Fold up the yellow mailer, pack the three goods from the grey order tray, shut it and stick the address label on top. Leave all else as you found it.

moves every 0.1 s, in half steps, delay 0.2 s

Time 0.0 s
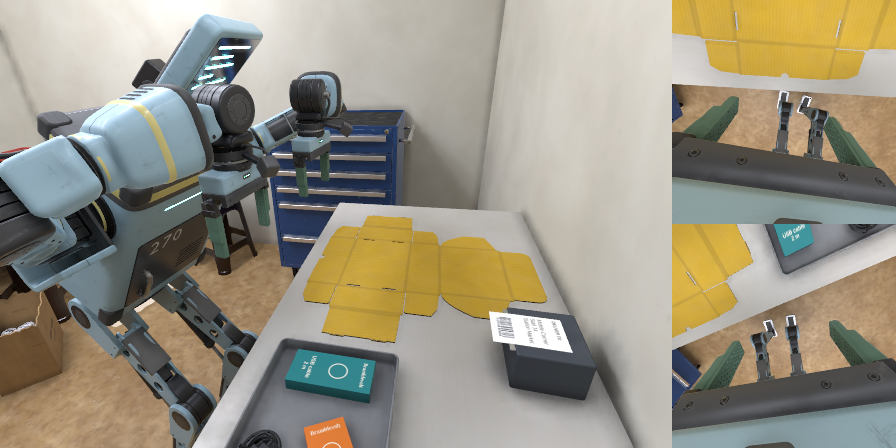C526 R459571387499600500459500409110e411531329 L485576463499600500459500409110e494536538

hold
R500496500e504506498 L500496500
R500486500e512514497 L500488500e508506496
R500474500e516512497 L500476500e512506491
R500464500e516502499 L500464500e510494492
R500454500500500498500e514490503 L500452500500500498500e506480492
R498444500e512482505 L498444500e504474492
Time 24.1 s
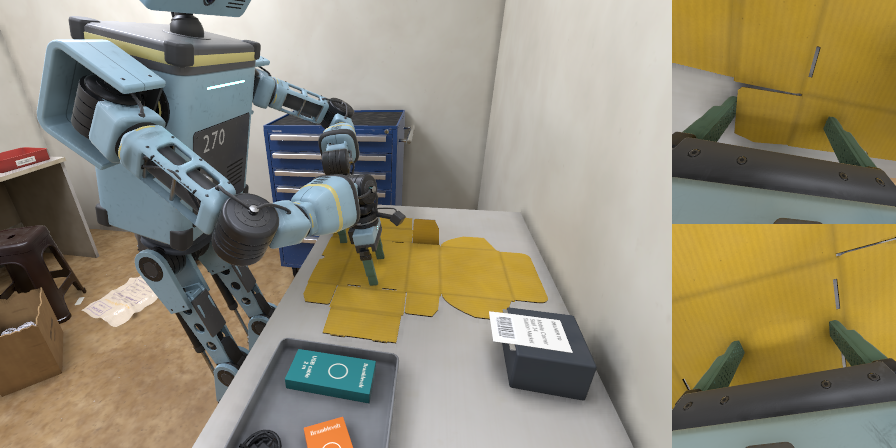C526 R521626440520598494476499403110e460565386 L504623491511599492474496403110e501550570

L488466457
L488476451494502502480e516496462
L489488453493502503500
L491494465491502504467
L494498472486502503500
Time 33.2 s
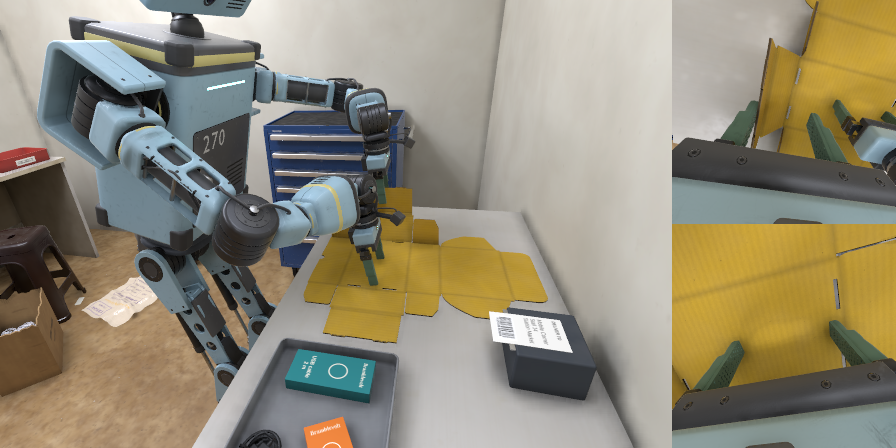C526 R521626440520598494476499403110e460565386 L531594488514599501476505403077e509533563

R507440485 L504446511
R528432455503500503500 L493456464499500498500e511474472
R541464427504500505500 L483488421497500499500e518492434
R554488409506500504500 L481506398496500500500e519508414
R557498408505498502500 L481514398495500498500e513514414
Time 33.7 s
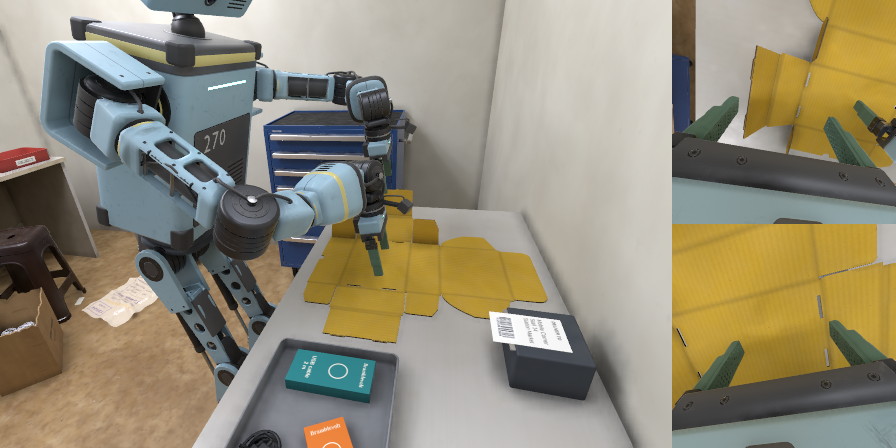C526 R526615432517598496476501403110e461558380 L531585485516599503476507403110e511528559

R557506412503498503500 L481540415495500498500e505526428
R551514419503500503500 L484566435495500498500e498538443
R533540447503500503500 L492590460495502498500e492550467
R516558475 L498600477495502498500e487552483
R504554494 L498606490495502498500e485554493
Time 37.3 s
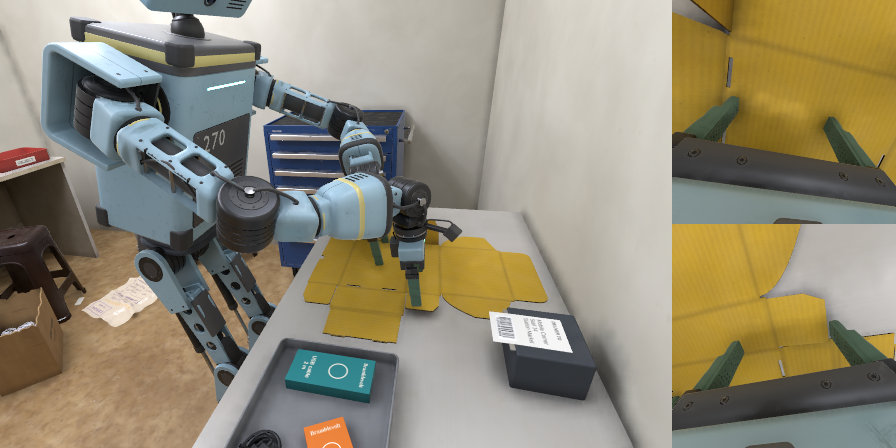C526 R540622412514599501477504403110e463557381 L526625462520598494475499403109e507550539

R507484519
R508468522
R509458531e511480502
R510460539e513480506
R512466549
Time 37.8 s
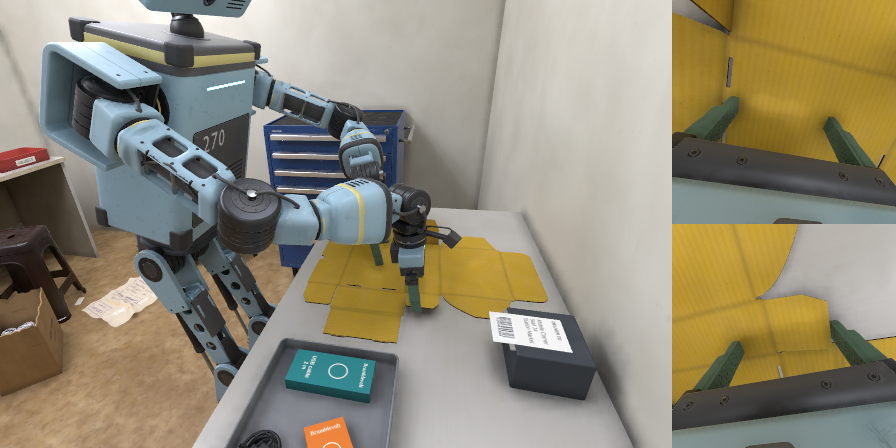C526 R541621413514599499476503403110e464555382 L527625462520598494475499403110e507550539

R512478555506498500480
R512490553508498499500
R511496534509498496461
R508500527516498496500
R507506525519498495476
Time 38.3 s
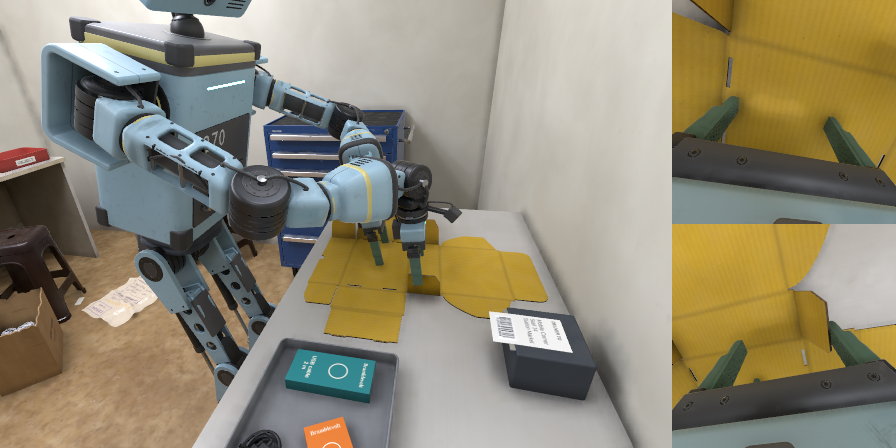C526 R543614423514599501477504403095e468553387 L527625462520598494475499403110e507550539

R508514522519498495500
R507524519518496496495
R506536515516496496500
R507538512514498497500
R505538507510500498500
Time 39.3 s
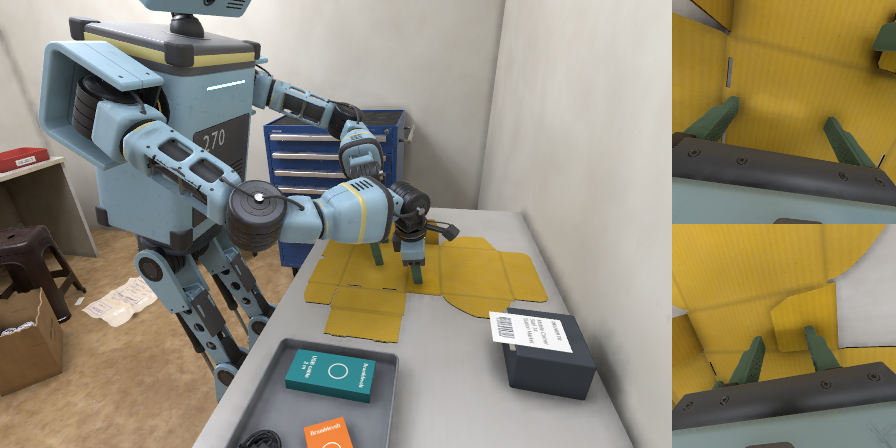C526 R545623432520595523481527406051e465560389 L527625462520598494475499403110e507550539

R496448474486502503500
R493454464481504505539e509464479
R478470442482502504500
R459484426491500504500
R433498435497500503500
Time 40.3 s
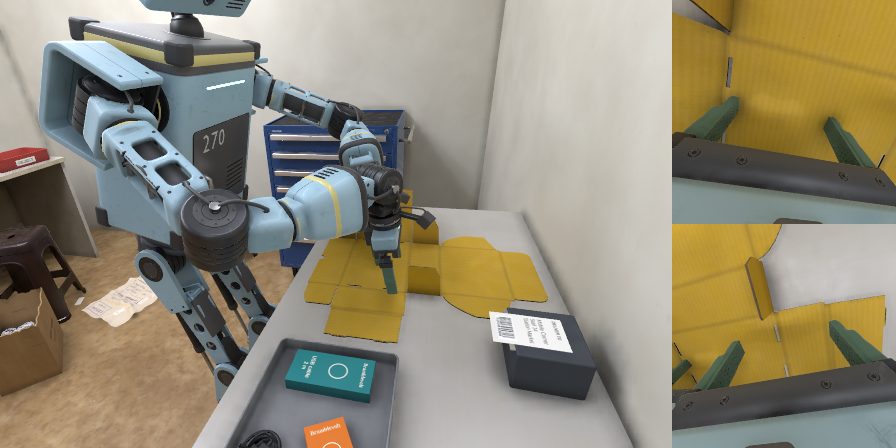C526 R525611414517598508478512403110e453556367 L527625462520598494475499403110e507550539

R401508522497500503500
R403512521496500501500
R409526519496500501500
R422542514497502503500
R452556508497502503500e476518498
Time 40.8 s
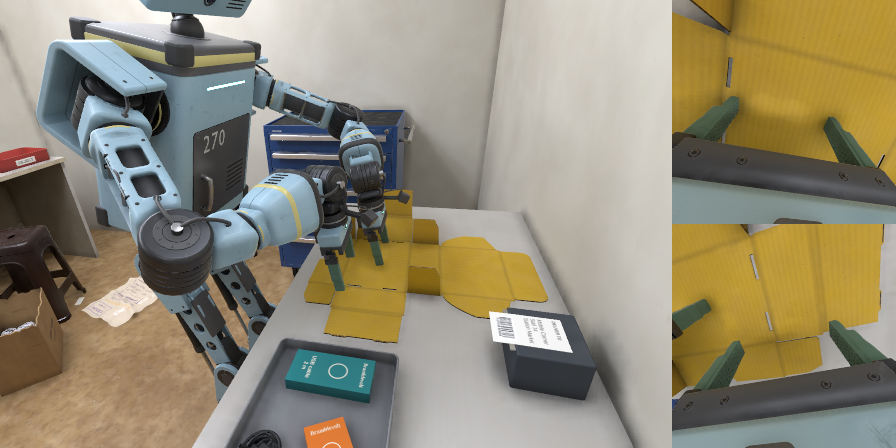C526 R496613421516599504477507403110e439561358 L527625462520598494475499403110e507550539

R482558503
R497548499498500501500
R500534500
R503518501
hold
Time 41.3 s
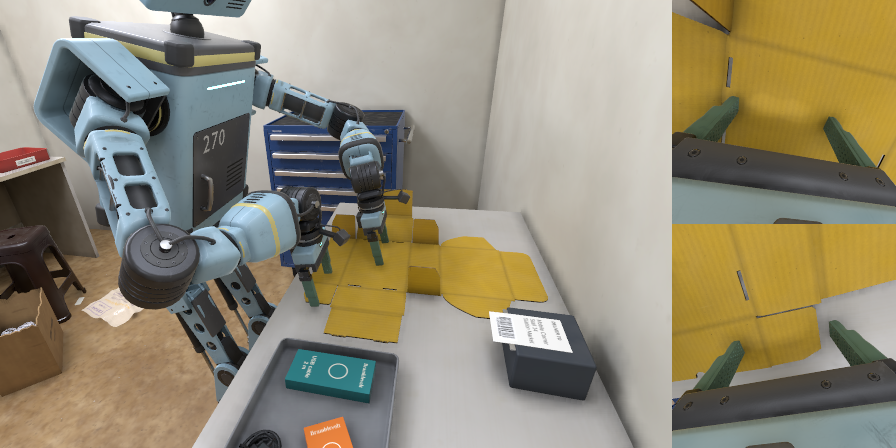C526 R487626422515599501477504403110e435565359 L527625462520598494475499403110e507550539

hold
hold
R508506510
R511502519504498500500
R513500523
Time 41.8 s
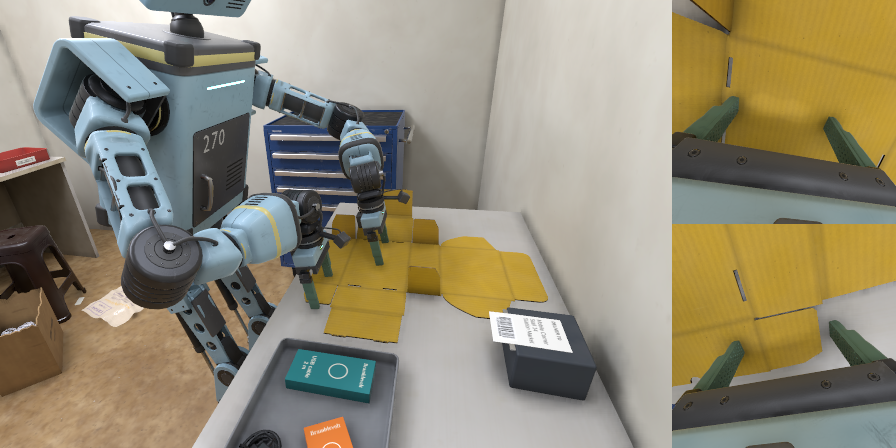C526 R487626422514599499477503403110e435565360 L527625462520598494475499403110e507550539

R509500518
R506500511
hold
R506496511
R504490511
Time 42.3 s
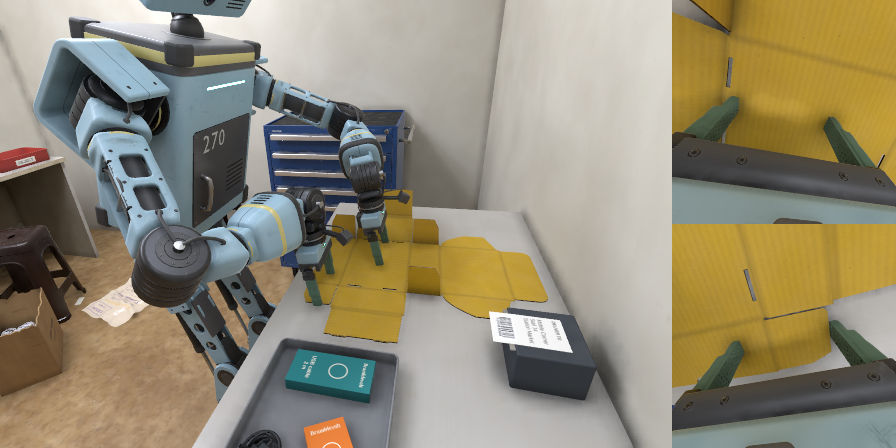C526 R488626425514599499477502403110e437567362 L527625462520598494475499403110e507550539

R504486511
R507482512
R507480512
R507478514
R506478517
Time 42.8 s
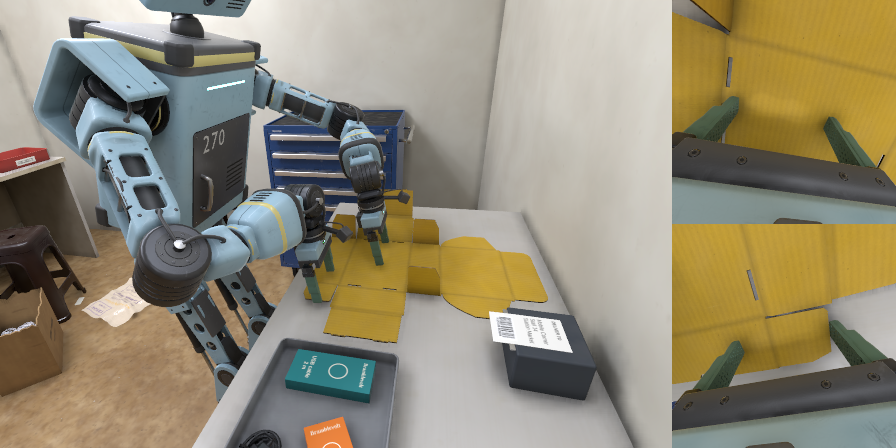C526 R488623425514599499477503403110e438566362 L527625462520598494475499403110e507550539

R507476519
R508476521
R507480519
R503498501
R499518481
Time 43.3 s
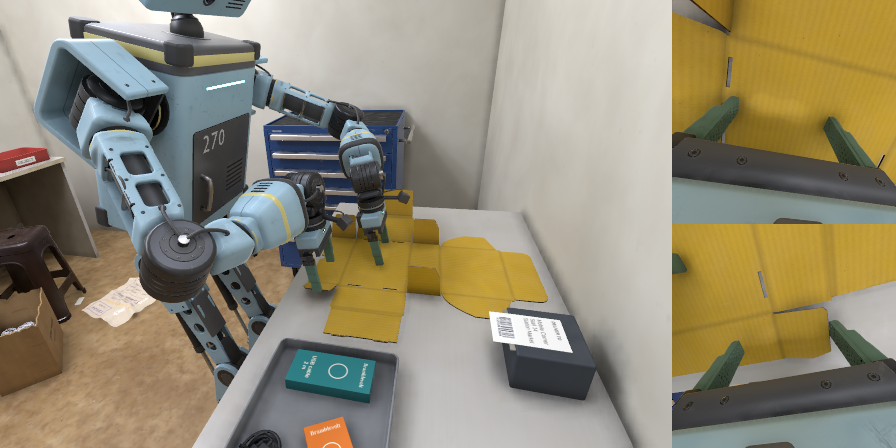C526 R489617427514599499477502403110e441564363 L527625462520598494475499403110e507550539

R499540479
R500550489
R503538503e498508505
R505512513
R506486515
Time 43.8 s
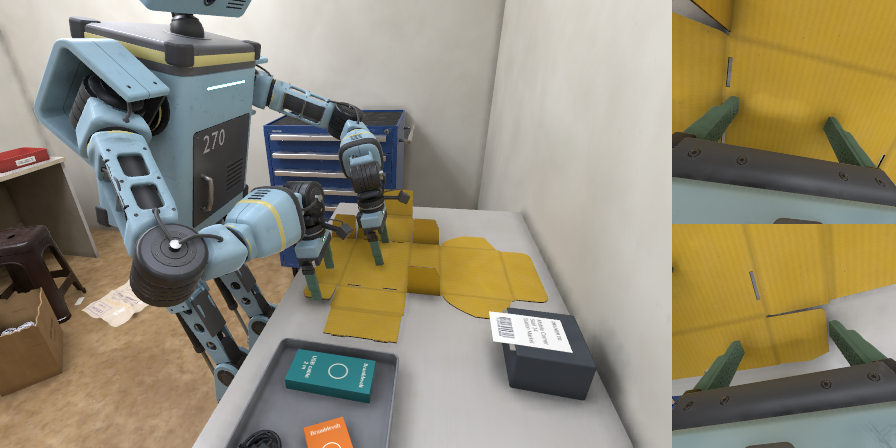C526 R488625425514599501477504403110e437566361 L527625462520598494475499403110e507550539

R507468519
R508458527
R509458535
R511466545
R512478549504498500480
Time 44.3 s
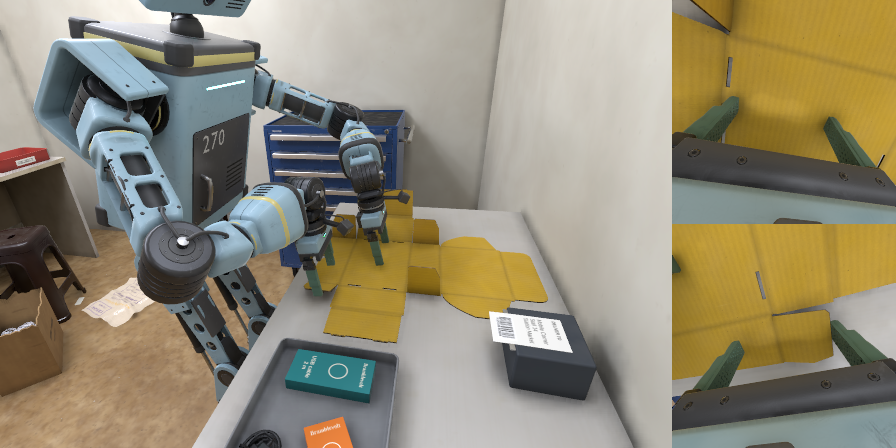C526 R489618428514599499476503403110e442565364 L527625462520598494475499403110e507550539

R511488545508498499500
R511494534512498498461
R509498529516498496500
R507504525518498496476
R506514521518496496500
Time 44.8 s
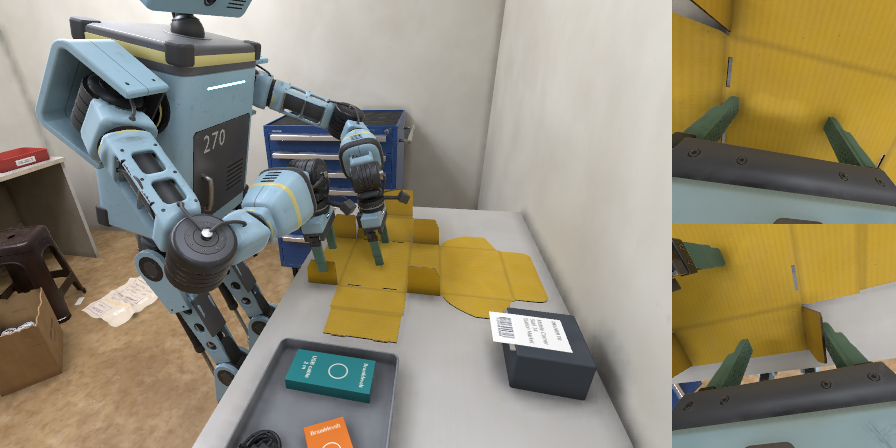C526 R492613438515599505478508403073e446567369 L527625462520598494475499403110e507550539

R507524519518496496496
R506534517518498496500
R505538513516498496500e479512495
R505538507
R503532501
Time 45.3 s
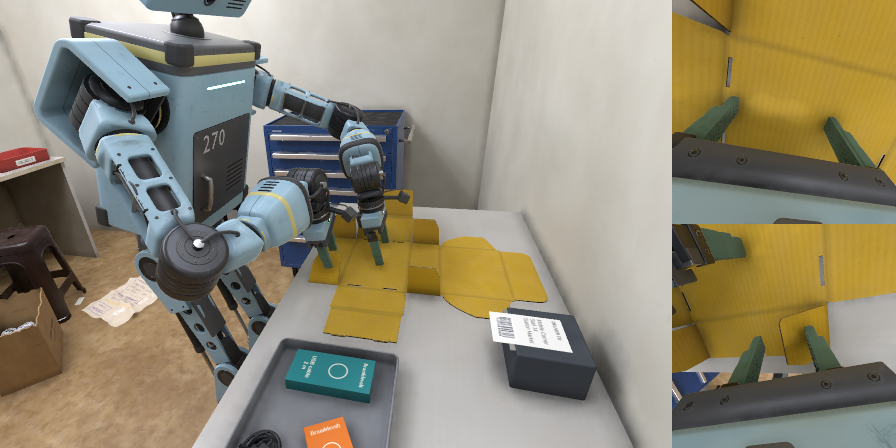C526 R493619444519596521481524405052e441570368 L527625462520598494475499403110e507550539

R502520499
R501504497501500502504
R499482492499502503500
R496460484494502502522
R495450476486502503500
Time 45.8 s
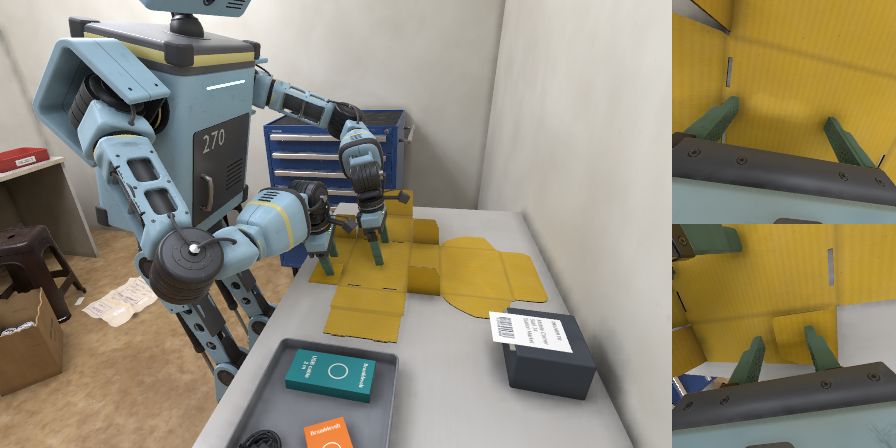C526 R493622445519596523481526405056e440570368 L527625462520598494475499403110e507550539

R495454463480502503540
R499468441484502504500
R509484415491502504500
R526496411494500502500e481464456
R546500419494500502500
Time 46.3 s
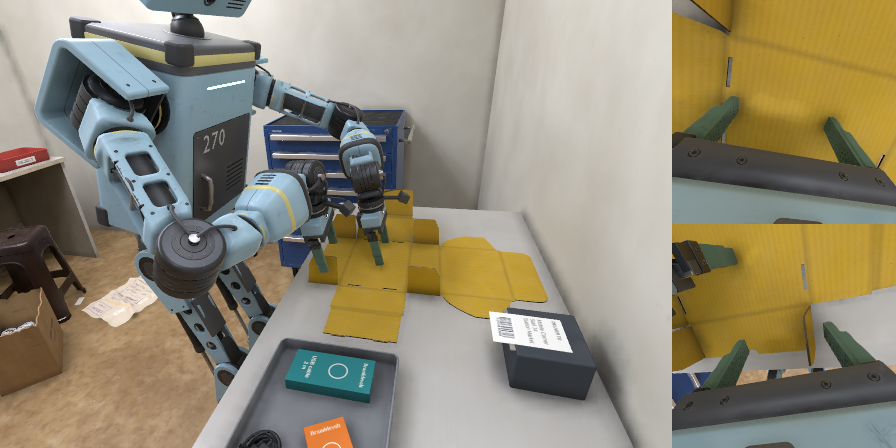C526 R492612434517598511479514403110e440564362 L527625462520598494475499403110e507550539

R560504426494502502500
R565508429494502502500
R549510420
R530512410496500500500
R519524408494500500500
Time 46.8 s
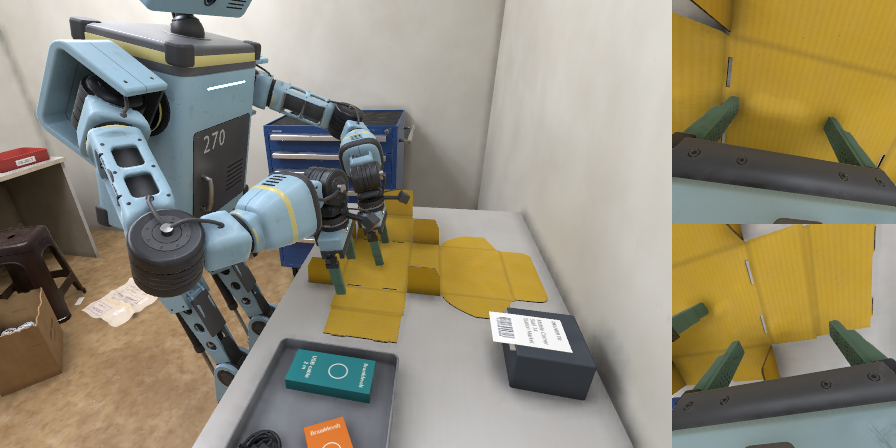C526 R505612413515599506478509403110e440557356 L527625462520598494475499403110e507550539

R515536420494500502500
R511548449
R507556478498502501500
R503548497497502499500
R502532499
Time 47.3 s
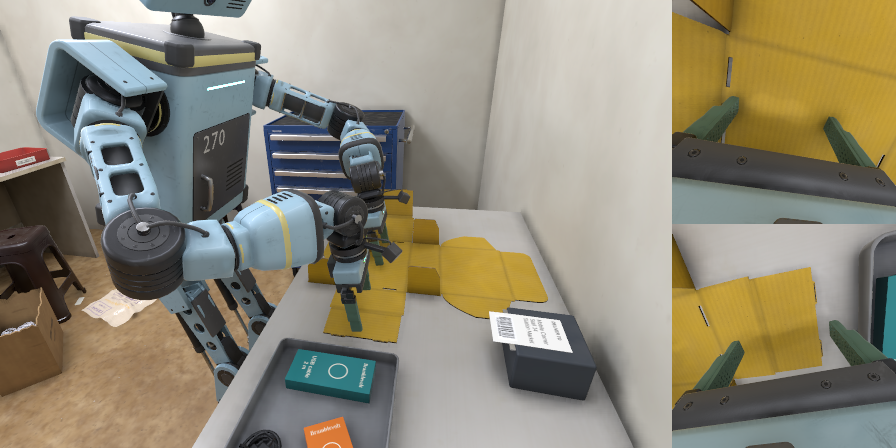C526 R509621393514599502478506403110e435557354 L527625462520598494475499403110e507550539

R502516499
hold
hold
R502504510e507496502
R501504519
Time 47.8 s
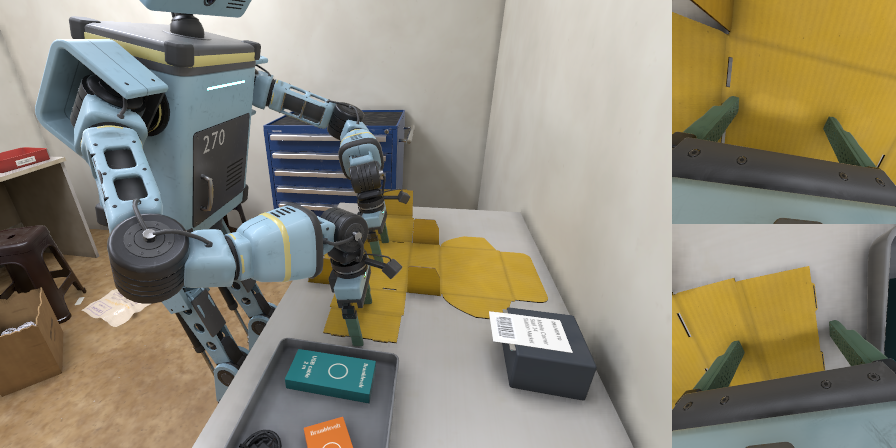C526 R509626393515599501477504403110e435559355 L527625462520598494475499403110e507550539

R503502525
R504502522
R506502515
R504500511
R504496511
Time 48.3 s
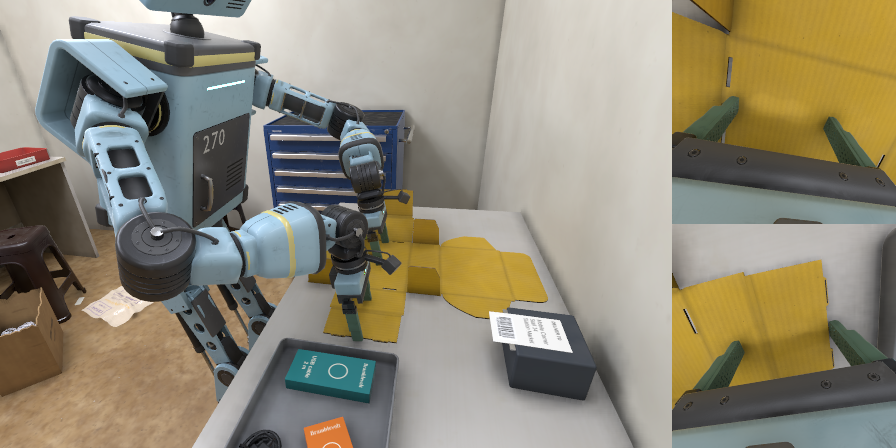C526 R509626397514599500477503403110e437559356 L527625462520598494475499403110e507550539

R505488513
R505480513
R504476516
R505472519
R507470523
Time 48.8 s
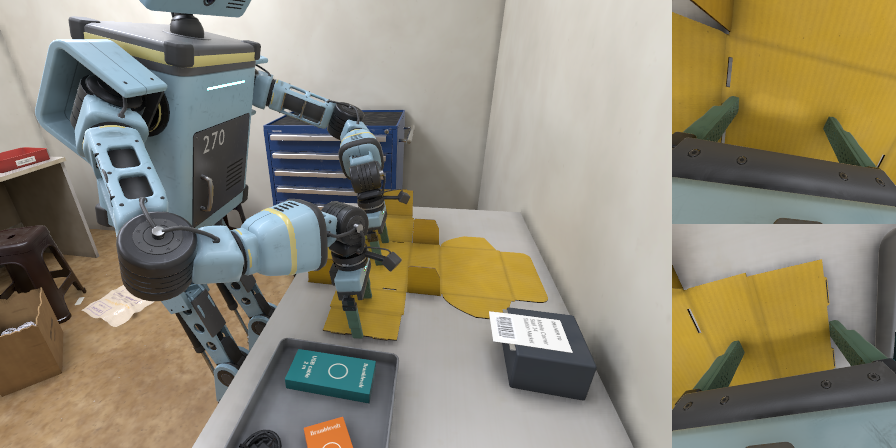C526 R509623397514599499477503403110e438558356 L527625462520598494475499403110e507550539

R506470528504500500500
R508470531
R510474537
R508478533
R499498498
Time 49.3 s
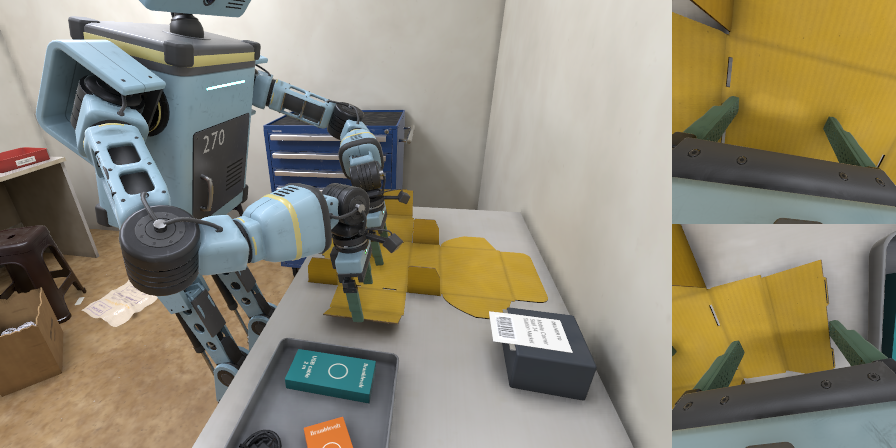C526 R510615400514599498476502403110e441556357 L527625462520598494475499403110e507550539

R490526461
R490558457
R499574479
R503556503
R506518515
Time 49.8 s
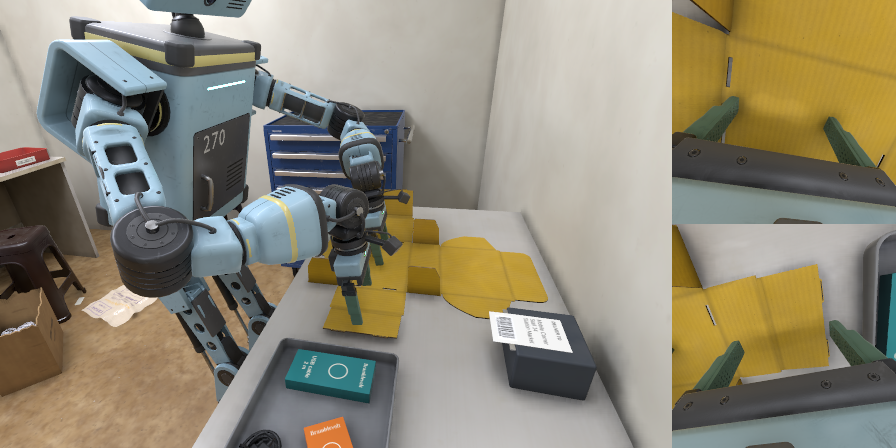C526 R508621396514599501477504403110e436558355 L527625462520598494475499403110e507550539

R506482517e511490500
R504464518502500499480
R505458519
R505462524504498499460
R506472528508496499468
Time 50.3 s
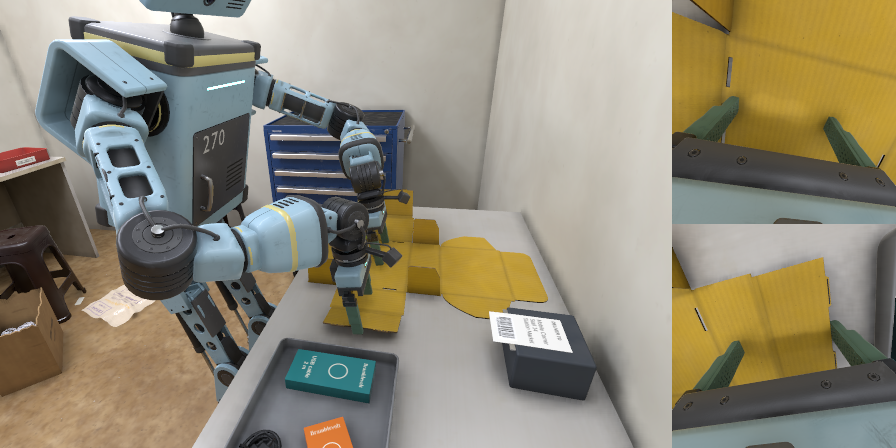C526 R509620397514599499476503403098e438557355 L527625462520598494475500403110e507550539

R507490529512496498460
R507504523516498496467
R506508515514498497464
R503514507503498501500
R502508499493500503500
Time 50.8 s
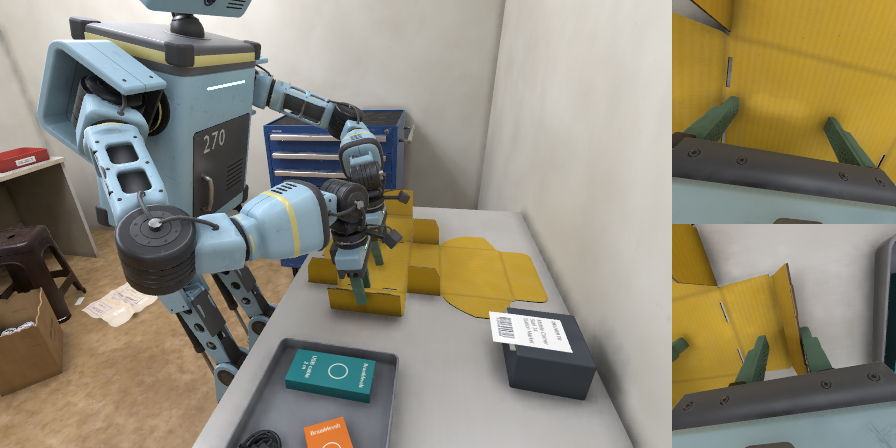C526 R510615402516599506477510403026e438557355 L527625462520598494475499403110e507550539

R502506499493502503500
hold
R502502499
R502502499500498500488
hold
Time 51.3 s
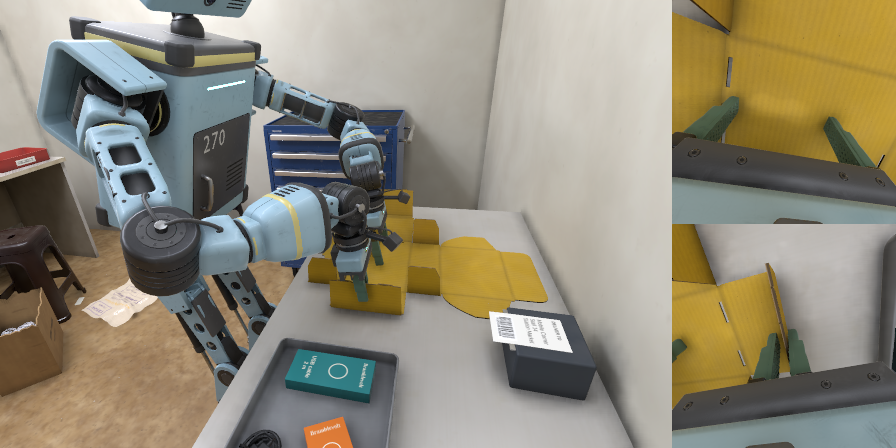C526 R510616402515599503477506403013e440557356 L527625462520598494475499403110e507550539

R502502499500500500500
hold
hold
hold
R504468511488500502500
R506436521479502506500
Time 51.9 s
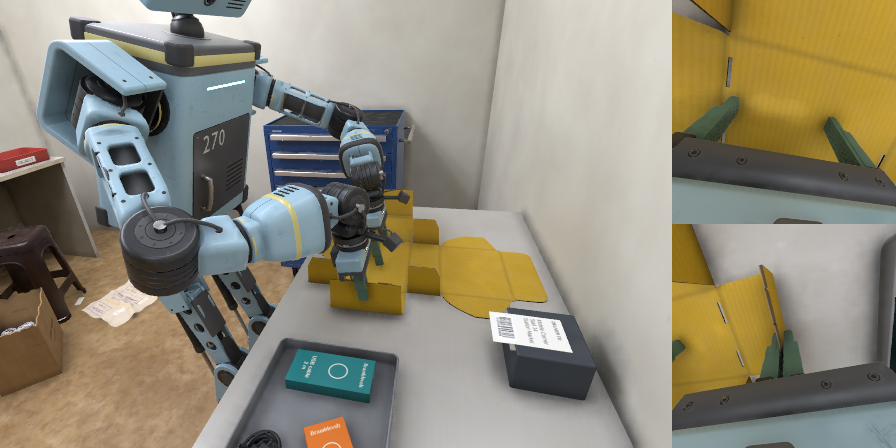C526 R510616401515599502476506403002e439557356 L527625462520598494475499403110e507550539

R509426531
R510436537504500499500
R512444549
R516454560e544484533
R520466576496498501500
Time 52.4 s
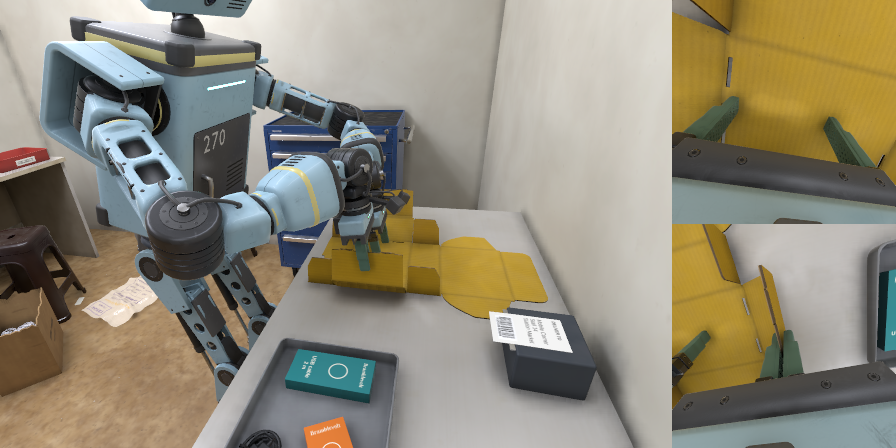C526 R512600410513599496475499403002e449553361 L527625462520598494474500403110e507550539

R520480576494500502540
R514492548496500501540
R504498509498500501540
R495500470500498500540
R489498447500498500540
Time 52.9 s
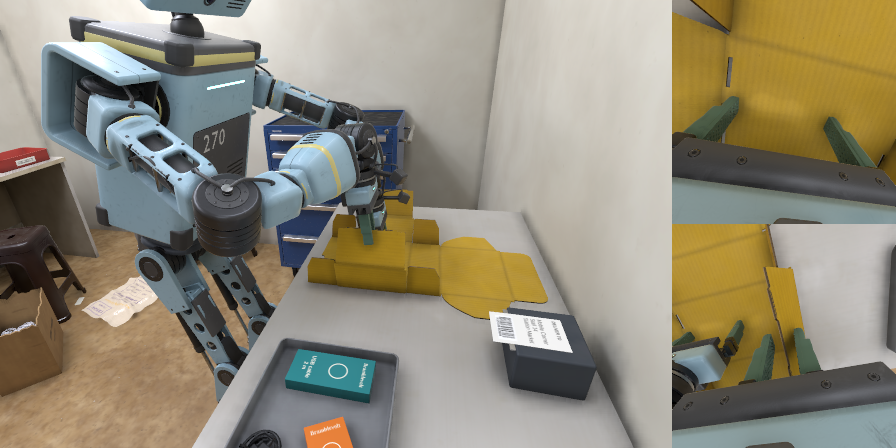C526 R516595424512599492475495403041e459551371 L527625462520598494474499403110e507550539

R488500438494500502540
R488496445491502504540
R494470462
R501446480496496501485
R525456497496474501500
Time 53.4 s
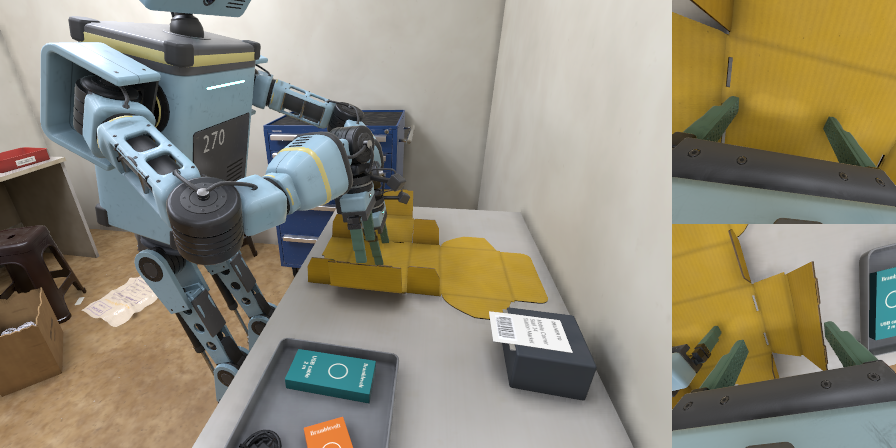C526 R512592411511599488475491404110e453549363 L527625462520598494474499403110e507550539

R550482507495450504500e532470516
R564498512494438507500e537472525
R566498511494436507500e537474531
R563498513494436507500
R563498513495436504500
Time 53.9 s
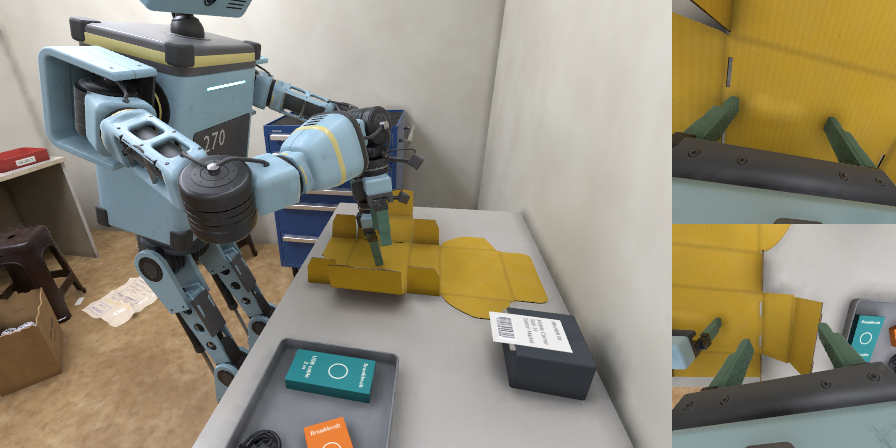C526 R524586412512599489518487402084e461541367 L527625462520598494474499403110e507550539

R563504513495434504500
R563510513494434507500
R555526511493436505500
R547542510495438504500
R534562506495448504500
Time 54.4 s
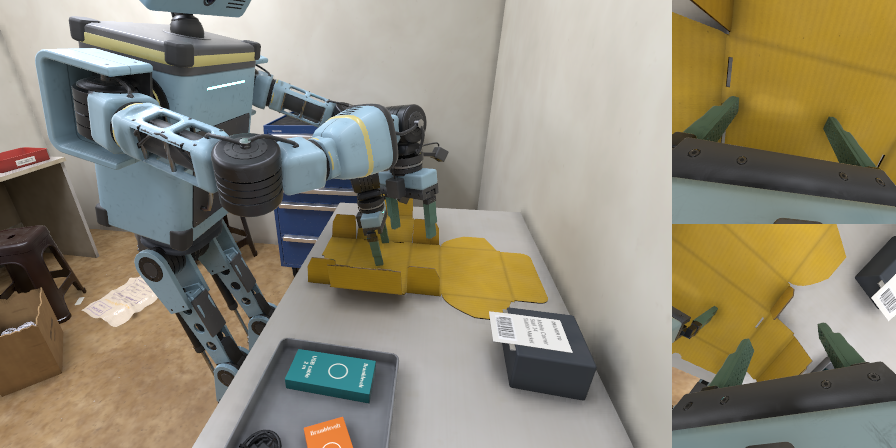C526 R540588416512599492570486430084e469537378 L527625462520598494474499403110e507550539

R526578505497462503500
R519598506498480501500
R514606503e501538532
R507596502
R502572499
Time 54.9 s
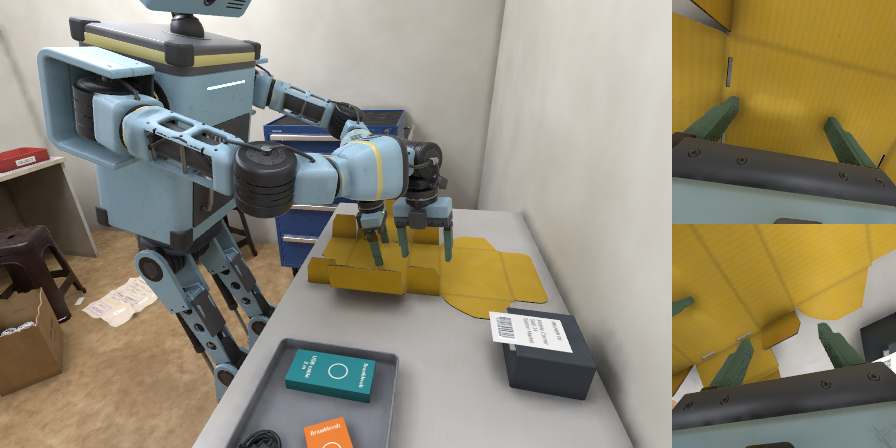C526 R546609417512599493588486454084e471544387 L527625462520598494474499403110e507550539

R486536503
R472504506
R468482506
R467474508
R463472510502500506500
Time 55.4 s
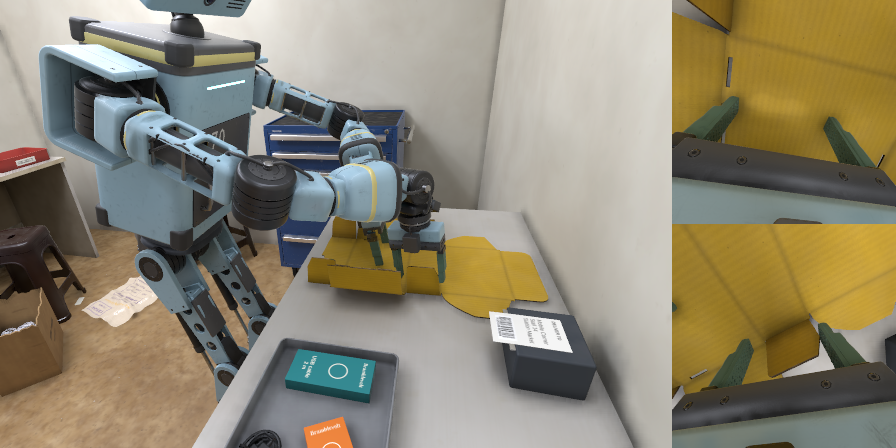C526 R542616418513599493588485454084e469548385 L527625462520598494474499403110e507550539

R459472511506500511500
R455474511507500514500
R451480512506500515500
R449488513506502517500
R447494513508502516500
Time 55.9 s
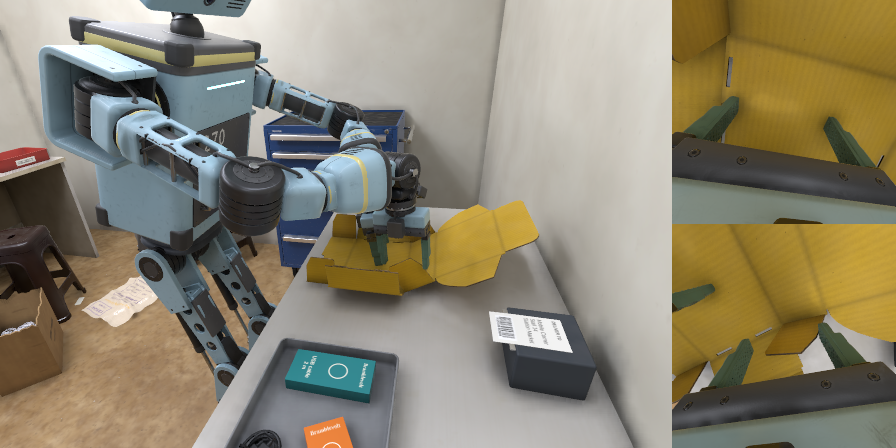C526 R532608420507600496588492454084e466547378 L526625462519598494474499404110e507550539

R449504511508500516500
R450512510507500519500e491506486
R453518511507500519500e493508492
R459522509507500519500
R476522505
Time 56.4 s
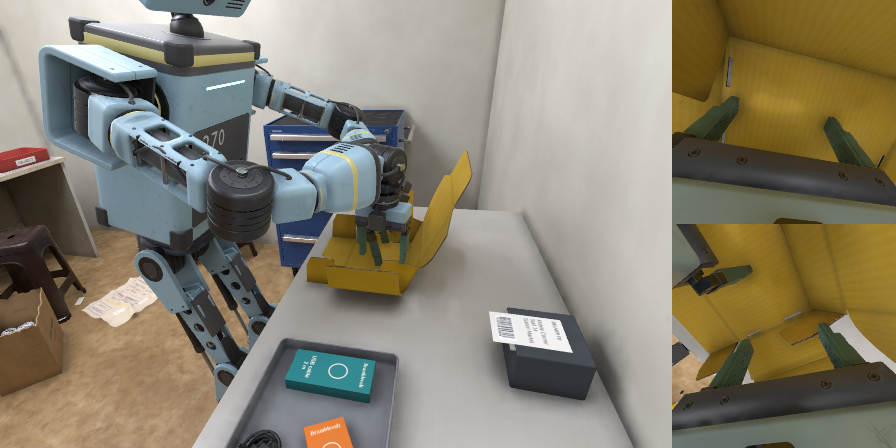C526 R520606424497600502589504454083e463547374 L526625462520598494474499404110e507550539

R489518500504502509500
hold
R499516498
R501516497502500506500 L500514504500496500460
L495474510500496494460
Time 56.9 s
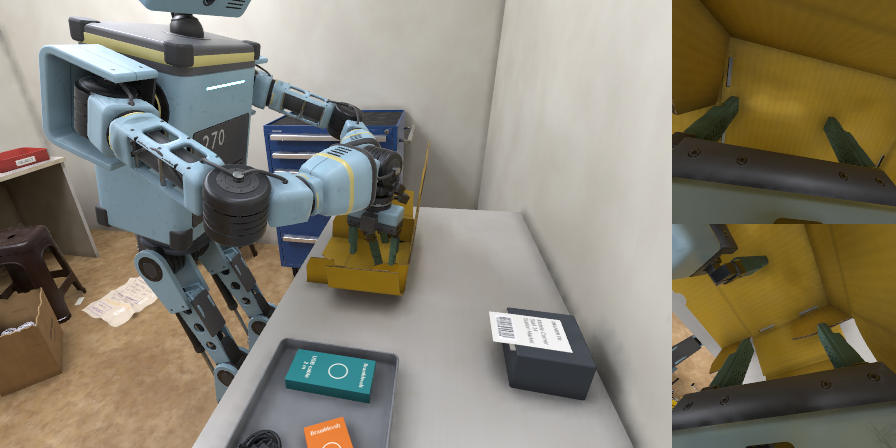C526 R517607425493600504588508453083e462548373 L526625462520598494474499404110e507550539

L490430519496498484460
L485398529491500469460
L470404545490500461465e505460564
L454424560489498459500e499472565
L442444567491500459500
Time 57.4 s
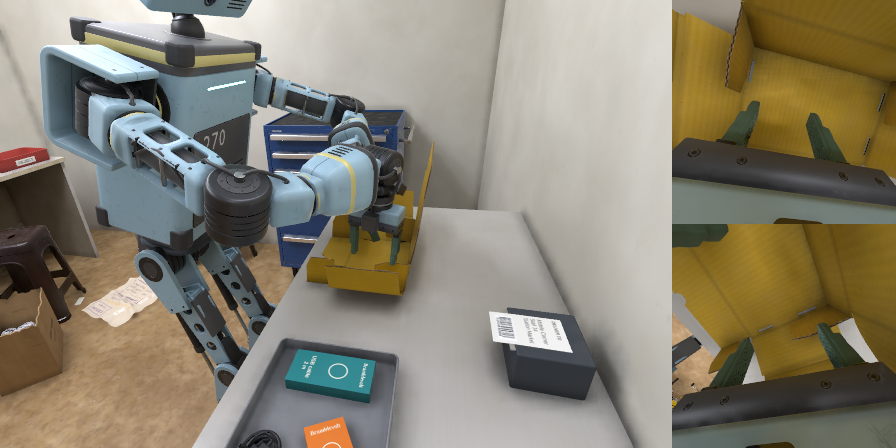C526 R517607425493600504588508454083e462548373 L522607468539591489474500403046e509544550

L430476571491500459500
L428500570491500459500
L434534559491500459500e472558521
L449560545489500459500e469566503
L471570524491500465500
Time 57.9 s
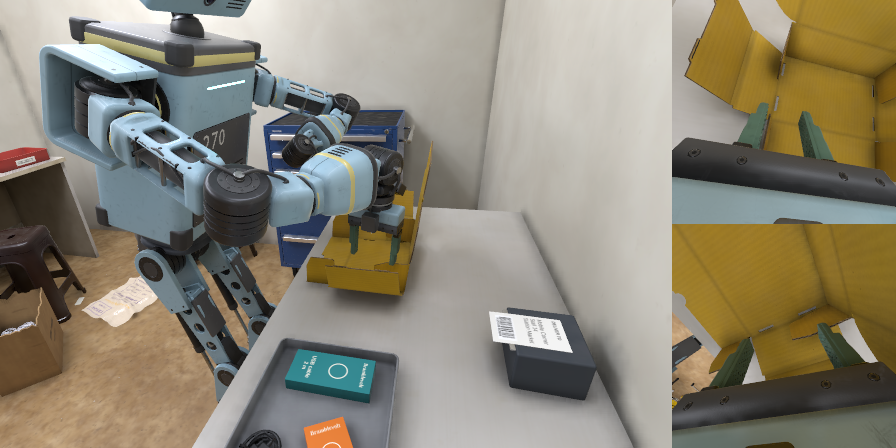C526 R517607425493600504588508454083e462548373 L505602486570569481474500403040e504550562

L492566507494500472474e469560492
L500542496496500484500e474544499
L500516496498500494467e482524504
L501502497500500500500e493510505
hold
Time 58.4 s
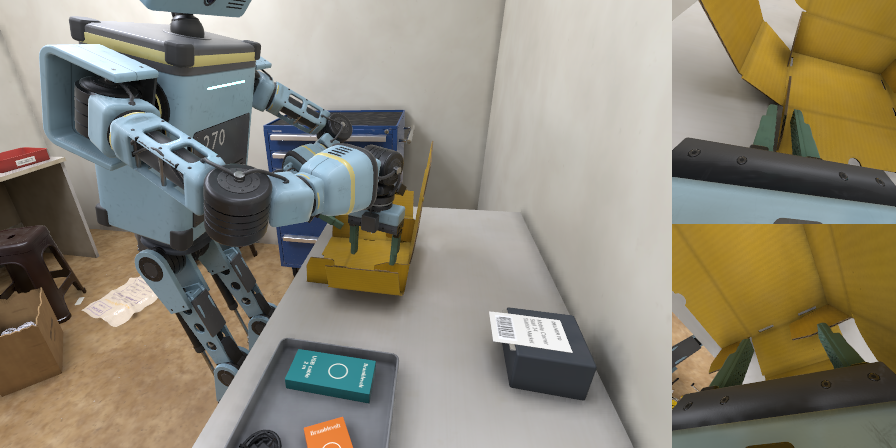C526 R517607425493600504588508454083e462548373 L501615488583552478474499403004e497563561

hold
L503502501501500504500
L506500498505500513500
L511496494508500527500
L519494493512500544500e522454513
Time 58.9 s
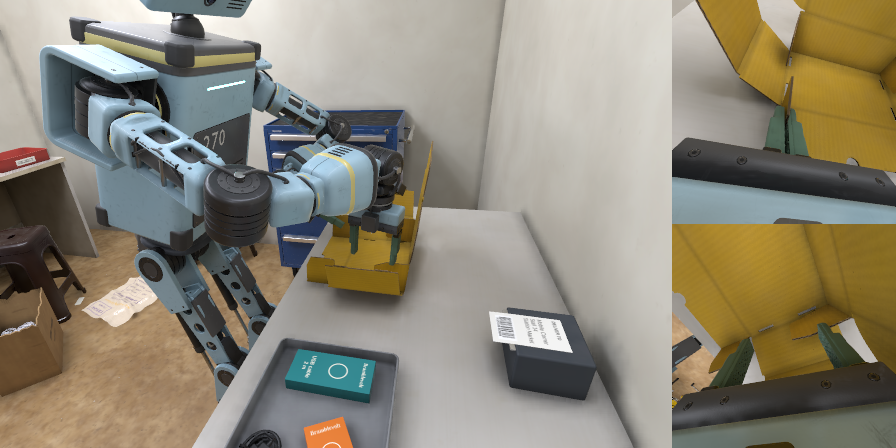C526 R517607425493600504588508454083e462548373 L501615488581555478474499403002e498562562

L525494493516500554500e525444516
L531496491516498560500e519450516
L533500492515498563500e518454508
L533504492515498563500
L535508491518498564500
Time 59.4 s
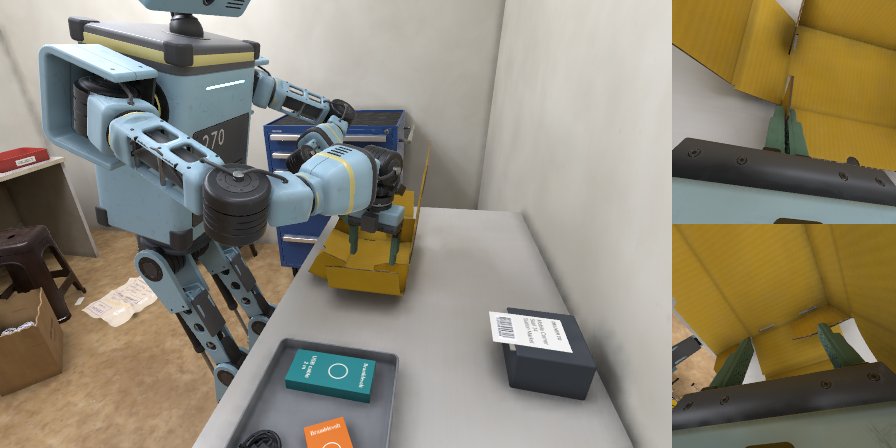C526 R517607425493600504588508453083e462548373 L507611486546588488473500404002e503549566

L537512490518498566500
L537516490518498564500
R499516498 L533520492516498560500
L531524492515498556500
L527526492513500551500
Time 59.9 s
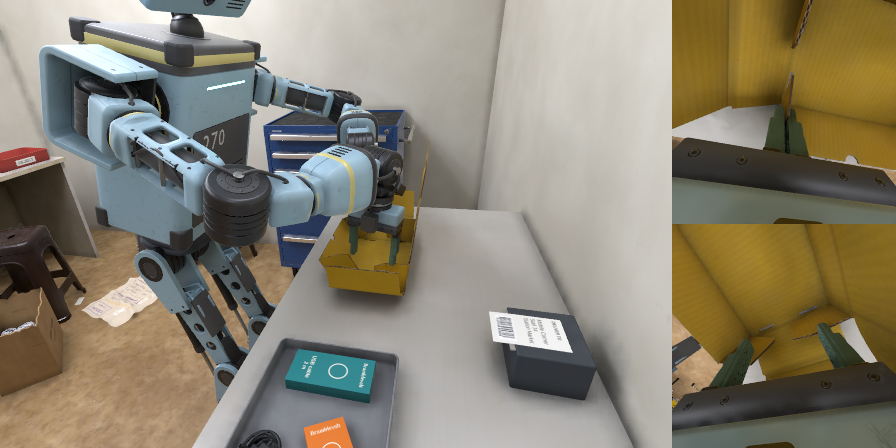C526 R517607425493600504588508453083e462548373 L515611484493600502473500404002e507543560

L523528493513500546500
L515524494509500531500
L507518497502500512500
L502514499500500500500
hold
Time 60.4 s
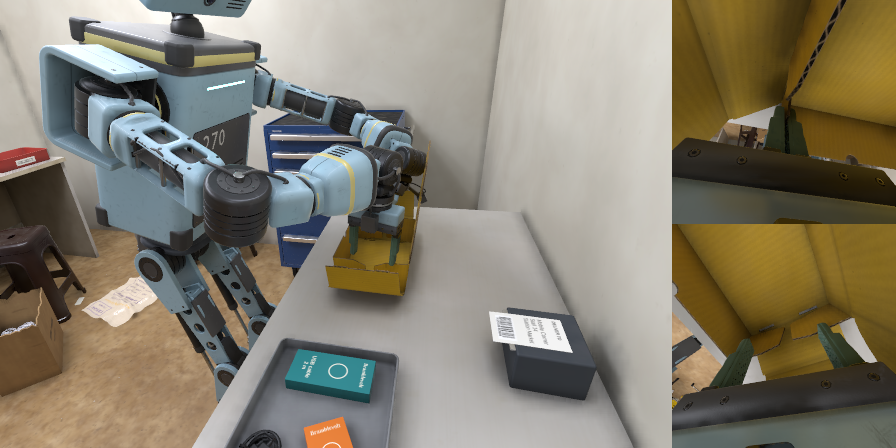C526 R517607425493600504588508454083e462548373 L520614483453587513473499404002e509547540

hold
L504516499502498506500
R499516496502496506500 L506518498502498512500
R496516491502476506500 L503516497501500508500
R493518486501456504500
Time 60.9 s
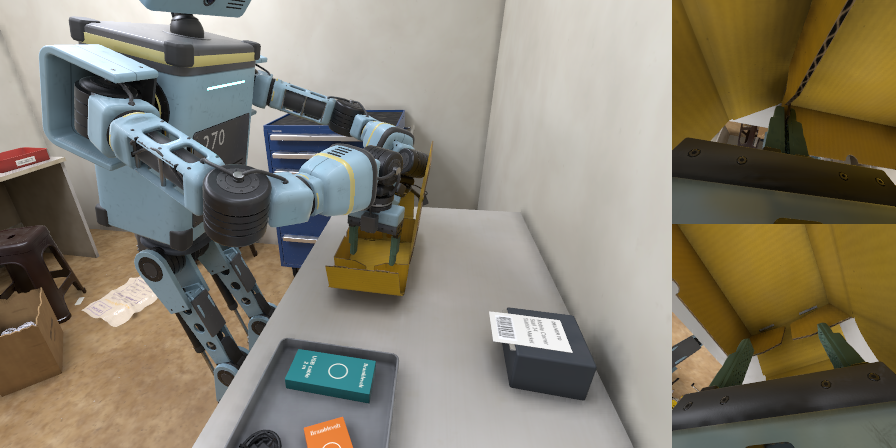C526 R517607424493600504589508454083e462548373 L521615483448585513474499403002e508548537

R492522490499466498500 L499512498499500498500
R494524496497486493500
R496524500496496489500
R496524500496498491500 L500512500499498498513
R498520501499500496500
